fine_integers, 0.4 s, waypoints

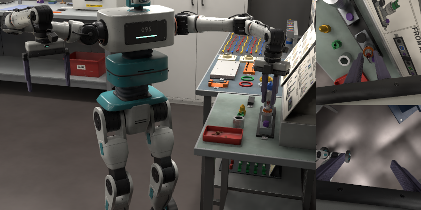R 342 -487 246, 0 0 -100, 0 -100 0, 128. L 607 322 133, 0 0 -100, 89 45 0, 28. Base. Camera 1883 -815 771, -83 42 -37, 45 89 -1
34170,-48683,24576,-31414,7,0,12800,60721,32168,13276,-16471,-26745,85,2809,0,0,0

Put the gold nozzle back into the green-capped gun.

34163,-48685,24579,-31413,6,-2,12800,57408,32417,16667,-16486,-26749,82,4809,24,4,5
